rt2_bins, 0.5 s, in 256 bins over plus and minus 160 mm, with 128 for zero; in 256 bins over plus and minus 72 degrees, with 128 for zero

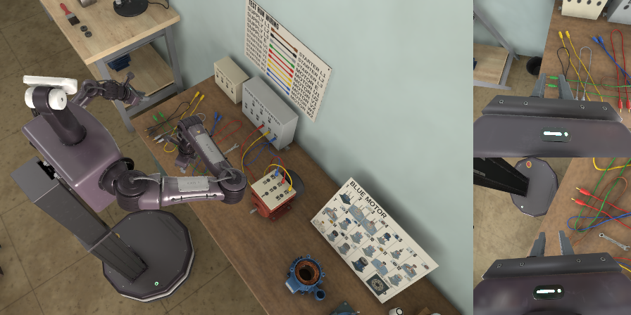R 329 -105 179, -15 9 -98, 92 39 -11, 27. L 445 300 195, 65 0 -76, -6 -100 -6, 24. Base. Camera -23 -751 1520, 35 34 -87, 69 -72 0

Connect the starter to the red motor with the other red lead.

0 144 152 115 141 139 165 192 128 128 128 128 128 128 199 128 128 128
